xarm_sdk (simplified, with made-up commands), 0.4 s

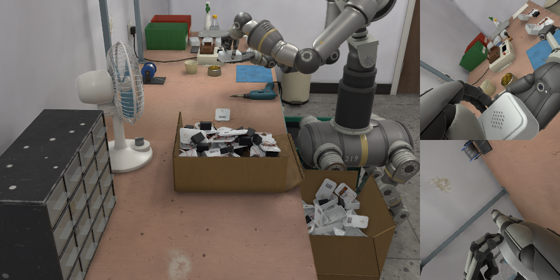R 601 -32 974, 53 22 82, 81 16 -57, 24, tips 47 87 62, 23 120 82, 4 127 88, -15 119 84, -33 102 73. L 610 -10 941, 13 -9 -99, -29 95 -12, 49, tips 11 -6 104, 20 -68 105, 6 -68 104, -8 -37 47, -19 -35 43. Camera 791 1845 1533, -4 -88 -48, -100 5 -1
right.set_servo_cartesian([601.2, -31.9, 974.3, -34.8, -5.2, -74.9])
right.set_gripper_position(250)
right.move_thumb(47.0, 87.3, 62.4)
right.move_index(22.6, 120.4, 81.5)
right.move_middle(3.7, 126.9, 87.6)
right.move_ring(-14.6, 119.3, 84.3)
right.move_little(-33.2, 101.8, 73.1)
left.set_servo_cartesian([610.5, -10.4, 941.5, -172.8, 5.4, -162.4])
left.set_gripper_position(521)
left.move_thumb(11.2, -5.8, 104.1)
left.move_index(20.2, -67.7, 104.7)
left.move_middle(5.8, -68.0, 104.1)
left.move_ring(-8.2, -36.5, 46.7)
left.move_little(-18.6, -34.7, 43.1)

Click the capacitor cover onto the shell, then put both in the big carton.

right.set_servo_cartesian([601.9, -31.5, 983.3, -33.4, -4.0, -74.9])
right.set_gripper_position(255)
right.move_thumb(46.6, 87.8, 62.6)
right.move_index(22.7, 120.3, 81.6)
right.move_middle(3.2, 128.6, 85.9)
right.move_ring(-14.8, 116.2, 87.0)
right.move_little(-31.3, 90.4, 82.5)
left.set_servo_cartesian([611.6, -8.4, 942.9, -173.1, 4.8, -162.6])
left.set_gripper_position(362)
left.move_thumb(16.4, -49.8, 91.3)
left.move_index(18.7, -47.9, 101.0)
left.move_middle(4.9, -47.6, 98.5)
left.move_ring(-8.3, -35.4, 47.6)
left.move_little(-18.3, -34.8, 43.1)
